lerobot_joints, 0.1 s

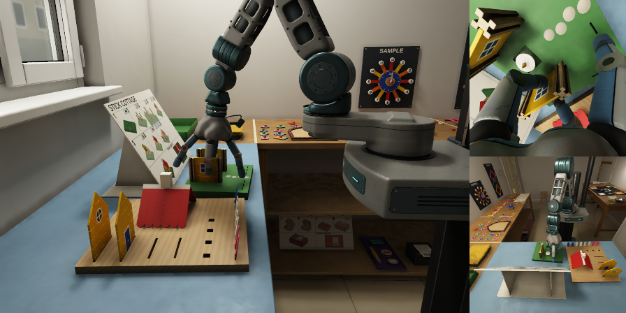R joints 16 7 21 133 -4 19 -110, 526 -153 66, 15 0 -99, 2 100 0, 7, tips 0 -14 157, 98 0 155, 0 12 157, -98 0 156. Torso joints 580. Base. Camera 376 774 382, 8 -95 -29, -100 -8 -1
{"j1.pos": 16.0, "j2.pos": 6.8, "j3.pos": 20.8, "j4.pos": 132.5, "j5.pos": -3.5, "j6.pos": 18.6, "j7.pos": -110.1, "grip.pos": 4, "thumb_x.pos": 0.0, "thumb_y.pos": -13.9, "thumb_z.pos": 156.7, "index_x.pos": 97.5, "index_y.pos": 0.0, "index_z.pos": 155.4, "middle_x.pos": 0.0, "middle_y.pos": 12.2, "middle_z.pos": 156.7, "ring_x.pos": -97.7, "ring_y.pos": 0.0, "ring_z.pos": 155.7, "t1.pos": 580.0, "forward.pos": 0.0, "left.pos": 0.0, "turn_left.pos": 0.0}

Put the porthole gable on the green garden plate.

{"j1.pos": 16.0, "j2.pos": 6.8, "j3.pos": 20.8, "j4.pos": 132.5, "j5.pos": -3.5, "j6.pos": 18.6, "j7.pos": -110.1, "grip.pos": 7, "thumb_x.pos": 0.0, "thumb_y.pos": -14.8, "thumb_z.pos": 156.8, "index_x.pos": 110.5, "index_y.pos": 0.0, "index_z.pos": 148.4, "middle_x.pos": 0.0, "middle_y.pos": 14.6, "middle_z.pos": 156.7, "ring_x.pos": -111.7, "ring_y.pos": 0.0, "ring_z.pos": 147.8, "t1.pos": 580.0, "forward.pos": 0.0, "left.pos": 0.0, "turn_left.pos": 0.0}
